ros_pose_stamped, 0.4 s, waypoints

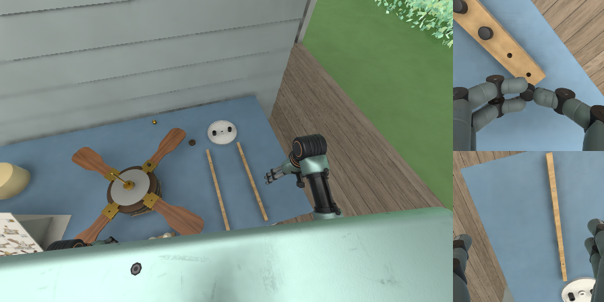R 357 -270 247, 0 0 -100, 0 100 0, 126, tips 0 -75 146, 12 74 147, -12 74 147. L 169 474 72, -1 1 -100, -81 58 1, 6, tips 0 13 129, 12 -9 130, -12 -10 131. Base. Camera 117 -6 917, 50 -5 -86, -10 -99 0
right_pose: {position: {x: 0.3572, y: -0.2700, z: 0.2468}, orientation: {x: 0.000, y: -1.000, z: 0.000, w: 0.001}}
right_gripper: {position: 0.1261}
right_thumb: {thumb_x: 0.0000, thumb_y: -0.0749, thumb_z: 0.1456}
right_index: {index_x: 0.0115, index_y: 0.0737, index_z: 0.1467}
right_middle: {middle_x: -0.0115, middle_y: 0.0737, middle_z: 0.1467}
left_pose: {position: {x: 0.1689, y: 0.4744, z: 0.0715}, orientation: {x: 0.456, y: -0.890, z: -0.006, w: 0.004}}
left_gripper: {position: 0.0056}
left_thumb: {thumb_x: 0.0000, thumb_y: 0.0132, thumb_z: 0.1290}
left_index: {index_x: 0.0115, index_y: -0.0091, index_z: 0.1302}
left_middle: {middle_x: -0.0115, middle_y: -0.0098, middle_z: 0.1310}
base: {forward: 0.0000, left: 0.0000, turn_left: 0.000}

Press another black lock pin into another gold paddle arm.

right_pose: {position: {x: 0.3579, y: -0.2701, z: 0.2466}, orientation: {x: 0.000, y: -1.000, z: 0.000, w: 0.000}}
right_index: {index_x: 0.0115, index_y: 0.0736, index_z: 0.1468}
right_middle: {middle_x: -0.0115, middle_y: 0.0736, middle_z: 0.1468}
left_pose: {position: {x: 0.2066, y: 0.4503, z: 0.1415}, orientation: {x: 0.464, y: -0.881, z: -0.043, w: 0.080}}
left_gripper: {position: 0.0000}
left_thumb: {thumb_x: 0.0000, thumb_y: 0.0084, thumb_z: 0.1262}
left_index: {index_x: 0.0115, index_y: -0.0042, index_z: 0.1274}
left_middle: {middle_x: -0.0115, middle_y: -0.0042, middle_z: 0.1280}
base: {forward: -0.0001, left: 0.0002, turn_left: 0.001}
